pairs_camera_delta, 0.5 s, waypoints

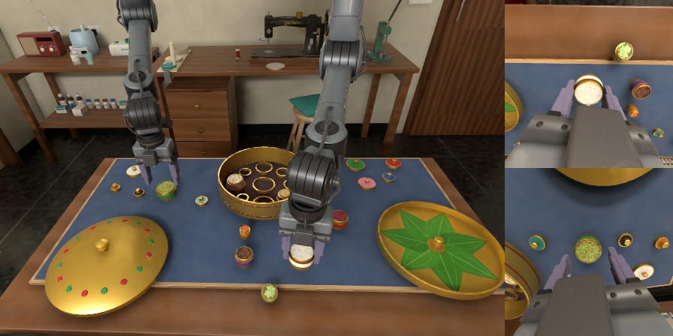R -255 31 843, 3 80 60, -100 0 5, 70. L 103 177 621, 3 80 60, -98 -11 18, 52. Base. Camera 596, -3 -80 -60

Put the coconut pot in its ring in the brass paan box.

R: position x=+0 y=+0 z=+0 | L: position x=-65 y=-129 z=+127 rotation rx=+0.1 ry=+0.1 rz=-0.1 grip=-10 | base forward=+0 left=+0 turn_left=+0.0
